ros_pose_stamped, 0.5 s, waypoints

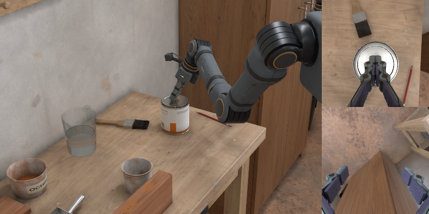R 637 -219 262, 0 0 -100, 0 100 0, 106. L 599 362 140, 29 34 -90, 77 -64 1, 0. Camera -1115 768 1062, 86 -18 -48, -21 -98 -2
right_pose: {position: {x: 0.6366, y: -0.2192, z: 0.2616}, orientation: {x: 0.000, y: 1.000, z: 0.001, w: 0.000}}
right_gripper: {position: 0.1059}
left_pose: {position: {x: 0.5990, y: 0.3623, z: 0.1401}, orientation: {x: -0.882, y: -0.413, z: -0.207, w: 0.093}}
left_gripper: {position: 0.0000}

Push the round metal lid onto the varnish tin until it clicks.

right_pose: {position: {x: 0.6416, y: -0.2164, z: 0.2598}, orientation: {x: 0.000, y: 1.000, z: 0.000, w: -0.001}}
right_gripper: {position: 0.1060}
left_pose: {position: {x: 0.5997, y: 0.3619, z: 0.1470}, orientation: {x: -0.885, y: -0.413, z: -0.196, w: 0.093}}
